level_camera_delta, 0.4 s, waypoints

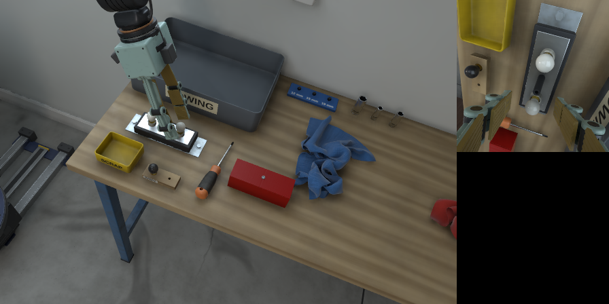R -46 748 612, 35 90 -26, 27 17 95, 74. Camera 825, 10 81 57, 99 -12 0

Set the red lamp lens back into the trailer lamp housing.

R511462494493481506500
